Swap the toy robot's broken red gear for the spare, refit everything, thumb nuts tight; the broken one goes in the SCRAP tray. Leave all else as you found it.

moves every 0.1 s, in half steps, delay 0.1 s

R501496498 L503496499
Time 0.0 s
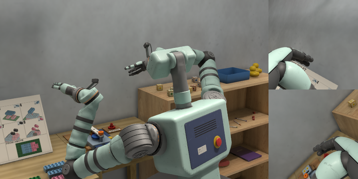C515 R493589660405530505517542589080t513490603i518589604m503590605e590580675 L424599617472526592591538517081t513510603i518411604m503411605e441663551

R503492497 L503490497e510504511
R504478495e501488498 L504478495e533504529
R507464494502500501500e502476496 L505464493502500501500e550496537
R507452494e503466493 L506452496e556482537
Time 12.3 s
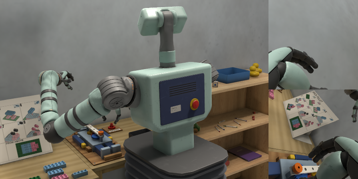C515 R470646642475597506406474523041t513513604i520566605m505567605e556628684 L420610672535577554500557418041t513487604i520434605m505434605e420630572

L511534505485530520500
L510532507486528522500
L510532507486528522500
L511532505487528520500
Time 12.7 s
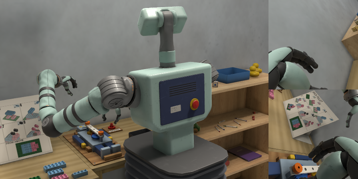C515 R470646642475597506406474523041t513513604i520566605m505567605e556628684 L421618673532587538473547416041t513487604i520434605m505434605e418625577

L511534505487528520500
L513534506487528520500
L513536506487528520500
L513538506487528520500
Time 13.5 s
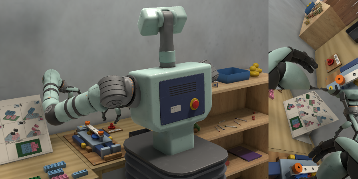C515 R470646642475597506406474523041t513513604i520566605m505567605e556628684 L425637675512599509428515432041t513487604i520434605m505434605e419618590

L515546504487526520500
L514536504489520515500
L510524502493514512500
L506510501497508507500
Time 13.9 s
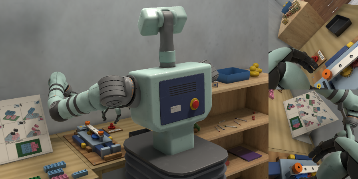C515 R470646642475597506406474523041t513513604i520566605m505567605e556628684 L427646676501600500417501444041t513487604i520434605m505434605e422617596

hold
R502498496
hold
hold
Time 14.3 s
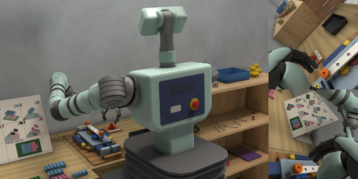C515 R470646642475597506406474523041t513513604i520566605m505567605e555628684 L427647676500600500416500445041t513487604i520434605m505434605e422617596

L503498499
hold
L505496498
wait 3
R482508507499502493500t500502500i500499500 L515508511500508500500t500498500i500501500
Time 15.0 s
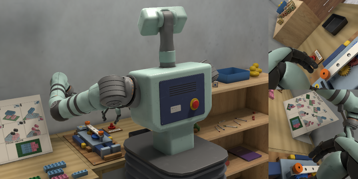C515 R470646642475597506406474523041t513513604i520566605m505567605e555628684 L428647676500600500416500445041t513487604i520434605m505434605e422617596

R462520517496502483500t500509500i500496500m500497500 L528524525500514500500t500491499i500504500m500503500
R447532523494500473500t500502500i500499500m500499500 L535540535500522500500t500498500i500501500m500501500
R443542526493500471500t501509499i500496500m500496500 L536548537500526500500t500491499i500504500m500504500
R460546518493500475500t500497500i500501500m500500501 L527548524500522500500t500504500i500499500m500500501
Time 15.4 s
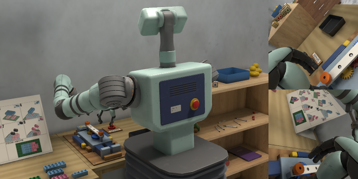C515 R461653646490599503404489524035t513517604i520564605m505565605e546624682 L433654681501600500410500457035t513483604i520436605m505435605e430617606

R482546507496500485500 L515542506501512503500
R496536500499500493500m500501500 L507528499501504503500t500505501i500499500m500499500
R502526496 L505518498t500499501i500503500m500503500
R503512497 L503510497t500491500i500509500m500509499
